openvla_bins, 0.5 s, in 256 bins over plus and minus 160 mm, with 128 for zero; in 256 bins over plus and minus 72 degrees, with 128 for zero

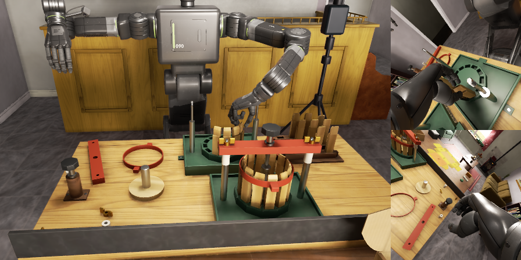R -438 -217 1051, 0 88 47, 32 44 -84, 30, tips 15 24 124, 21 69 125, 4 69 125, -12 70 122, -28 72 109. L 175 -26 1149, -2 87 49, 92 21 -33, 19, tips 15 -30 124, 23 -64 125, 6 -64 126, -10 -40 63, -21 -39 58. Base. Camera 674, 0 -89 -46

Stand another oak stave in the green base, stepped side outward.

128 128 128 128 128 128 79 128 128 128 128 128 128 128 128 128 128 128 128 128 128 128 172 105 107 127 94 110 50 128 128 128 128 128 128 128 128 128 128 128 130 128 127 130 128 128 128
